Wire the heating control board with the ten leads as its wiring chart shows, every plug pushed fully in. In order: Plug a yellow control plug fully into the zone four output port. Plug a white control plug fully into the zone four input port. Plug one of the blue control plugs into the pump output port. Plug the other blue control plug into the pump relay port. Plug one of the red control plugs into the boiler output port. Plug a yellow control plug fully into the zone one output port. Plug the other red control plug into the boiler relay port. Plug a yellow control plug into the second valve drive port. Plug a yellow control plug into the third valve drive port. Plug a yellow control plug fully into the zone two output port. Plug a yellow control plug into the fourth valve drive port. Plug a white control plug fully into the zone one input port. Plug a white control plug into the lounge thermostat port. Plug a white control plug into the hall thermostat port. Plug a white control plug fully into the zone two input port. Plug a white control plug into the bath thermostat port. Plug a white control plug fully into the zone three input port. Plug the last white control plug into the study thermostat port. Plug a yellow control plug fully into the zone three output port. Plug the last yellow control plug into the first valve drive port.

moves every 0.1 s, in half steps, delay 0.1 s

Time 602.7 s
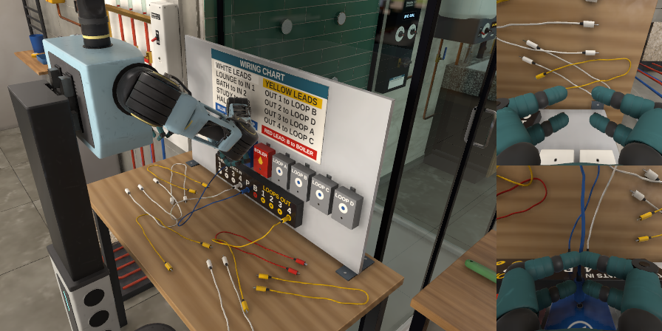C529 R489674562492599494437500577000t519496610i519506609m481506604r481494604e494612489 L418669607503600502437500578024t519520609i519480609m481480609r481520609e345585602

R514498508501500498500t500515487i500479480m500490493r500510493
R514498508
R514498508
Rt500515486i500479479
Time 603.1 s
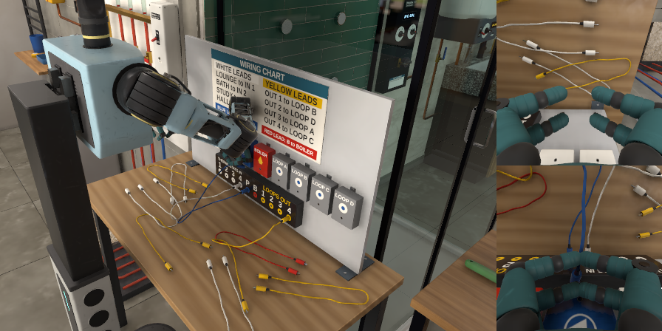C529 R491674564492600494437500577000t519496610i519506610m481505604r481495604e493611491 L418669607503600502437500578024t519520609i519480609m481480609r481520609e345585602

Ri500478479m500489491r500511491
R499498494
R495498491
R493498489
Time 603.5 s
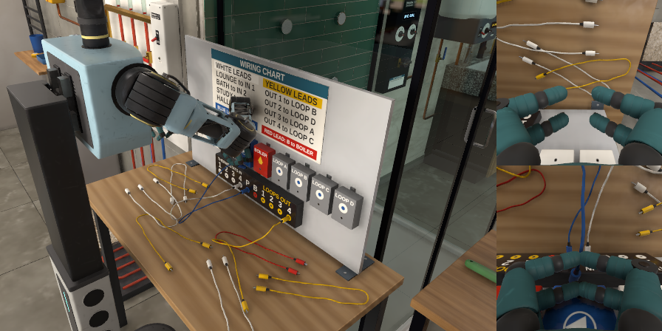C529 R492674564493600495437500578000t519496610i519506610m481505604r481495604e493610491 L417669607503600502437500578024t519520609i519480609m481480609r481520609e346585602

hold
hold
hold
hold
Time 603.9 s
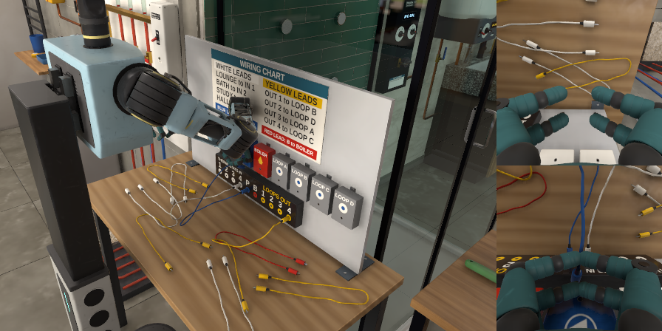C529 R491674563493600494437500577000t519496610i519506610m481505604r481495604e493611490 L418669607503600502437500578024t519520609i519480609m481480609r481520609e345585602

hold
hold
hold
hold
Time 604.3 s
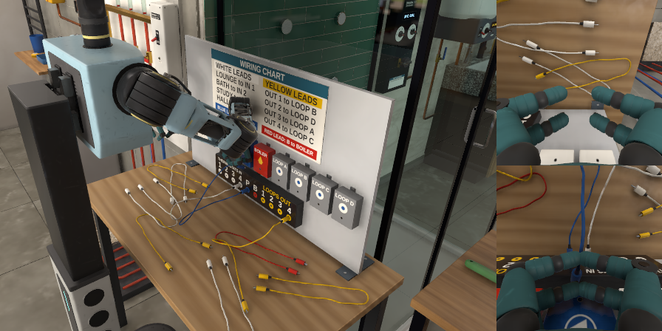C529 R491674563493600494437500577000t519496610i519506610m481505604r481495604e493611490 L418669607503600502437500578024t519520609i519480609m481480609r481520609e345585602

R498498496
hold
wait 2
R495500493501500498500
R487500487504500495500
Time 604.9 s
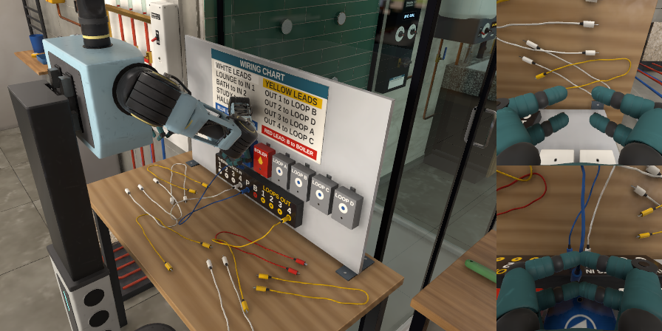C529 R491674563493600494437500577000t519496610i519506610m481505604r481495604e493611490 L418669607503600502437500578024t519520609i519480609m481480609r481520609e345585602

R473500476507500491500
R462504462511500486500
R468530441511504486500
R484564423509508489500e514536424
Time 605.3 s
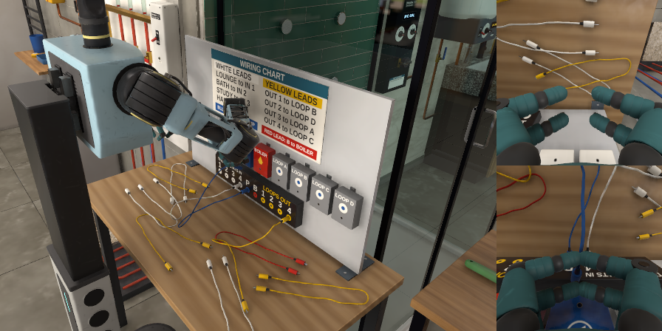C529 R488674561497600497437500577000t519496610i519506610m481505604r481495604e495614486 L418669607503600502437500578024t519520609i519480609m481480609r481520609e345585602

R509598412504514495500e510536423
R528620410499516502500
R539632413496518505500
R538630420495516506500
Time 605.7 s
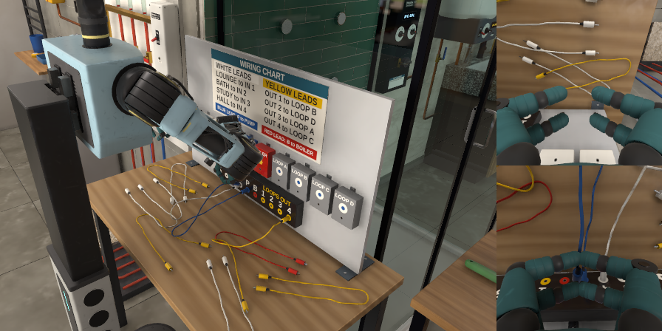C529 R487687549501600501441500581000t519496610i519506610m481505604r481495604e497619473 L418669607503600502437500578024t519520609i519480609m481480609r481520609e346585602

R521614435496512505500
R503594451
R488578467500504500500
R480566477
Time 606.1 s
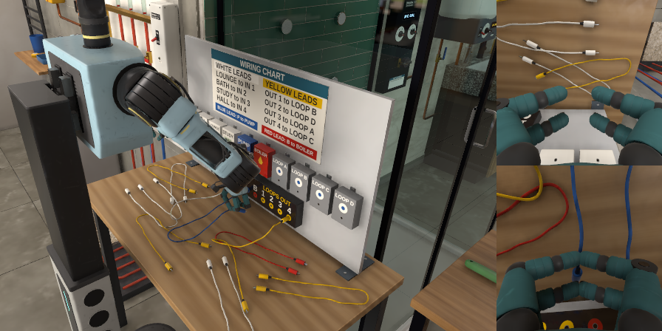C529 R492706538498600498448501585000t519496610i519506610m481505604r481495604e494624467 L418669607503600502437500578024t519520609i519480609m481480609r481520609e345584602

R479558481
R481548485
R486536489
R489524491
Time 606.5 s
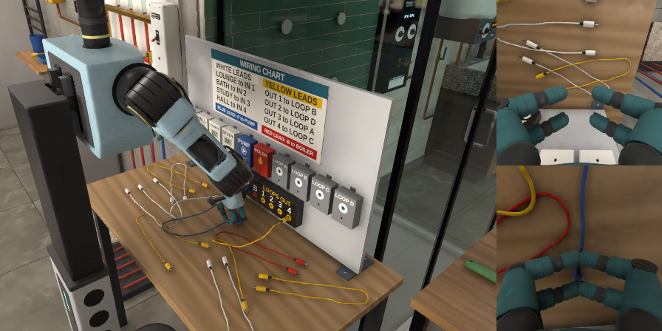C529 R489717535498600498448501586000t519496610i519506610m481505604r481495604e490627468 L418669607503600502437500578024t519520609i519480609m481480609r481520609e346585602

R492514494
hold
Rt500513488i500481483m500492494r500508494
Rt500511492i500485488m500496498r500504498
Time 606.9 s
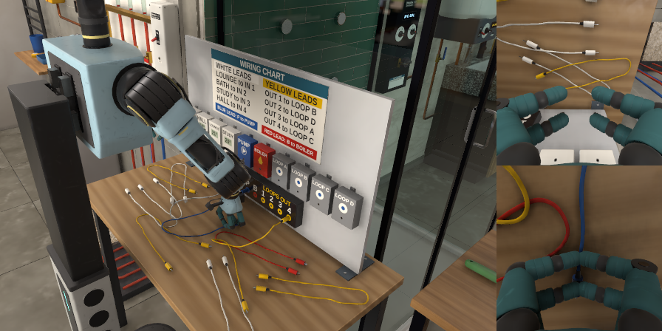C529 R487720534499600498448501586000t519496610i519506610m481505604r481495604e489628468 L418669607503600502437500578024t519520609i519480609m481480609r481520609e346585602

Rt500509493i500487490m500498499r500501499
Rt500507495i500490493m500500501r500499502
Rt500506496i500492495m500503502r500497503
Rt500504496i500494495m500503502r500496503
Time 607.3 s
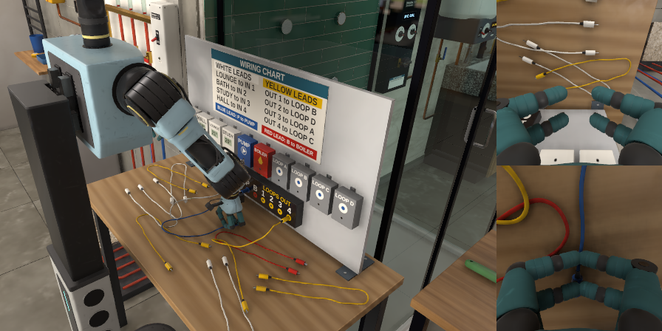C529 R487720535499600499448501586000t519495611i519507611m481506605r481494604e489628468 L418669607503600502437500578024t519520609i519480609m481480609r481520609e346585602

Rt500497497i500501497m500506502r500492504
Rt500489498i500509498m500510502r500488505
Rt500488499i500513499m500511502r500487505
Rt500489500r500487505
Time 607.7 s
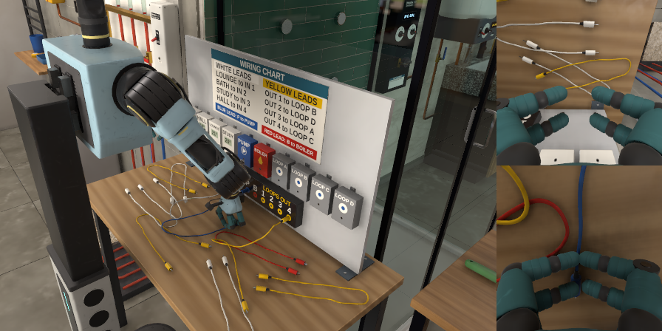C529 R487720535499600499448501586001t519491609i519509609m481512608r481491604e489628468 L418669607503600502437500578024t519520609i519480609m481480609r481520609e346585602

Rr500488506
Rr500493504
Rr500499501
Rt500499500r500502499
